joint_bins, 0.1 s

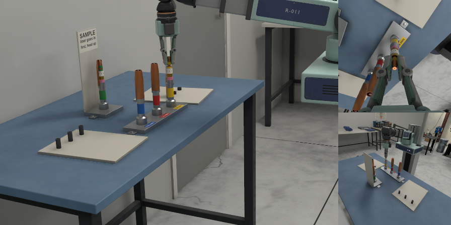R joints -17 100 64 64 0 -100 -109, 604 166 1018, 0 0 -100, -81 -58 0, 11. Torso joints 651. Camera -205 1782 1388, 43 -85 -29, -90 -44 -5

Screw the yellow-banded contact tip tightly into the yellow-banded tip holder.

128 128 128 128 128 128 170 0 128
